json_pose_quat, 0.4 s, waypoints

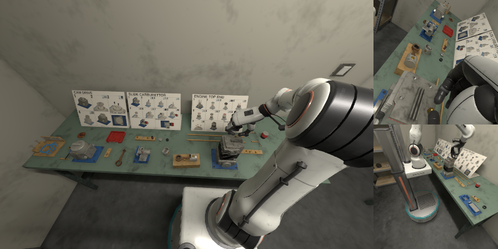R 459 -104 1043, 0 -1 -100, 13 99 -1, 4, tips 25 48 155, 25 86 157, 9 61 105, -14 57 94, -30 55 85. Base. Head 3 49. Camera 18 160 1634, 65 3 -76, 5 -100 0
{"arm": {"position": [0.459, -0.104, 1.043], "rotation": [0.001, 0.065, 0.998, -0.003], "gripper": 0.004, "thumb": [0.025, 0.048, 0.155], "index": [0.025, 0.086, 0.157], "middle": [0.009, 0.061, 0.105], "ring": [-0.014, 0.057, 0.094], "little": [-0.030, 0.055, 0.085]}, "base": [0.000, 0.000, 0.000], "head": [0.053, 0.863]}

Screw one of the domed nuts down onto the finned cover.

{"arm": {"position": [0.461, -0.103, 1.040], "rotation": [-0.004, -0.029, 0.999, 0.032], "index": [0.025, 0.085, 0.157], "middle": [0.009, 0.062, 0.106], "ring": [-0.014, 0.058, 0.093]}}
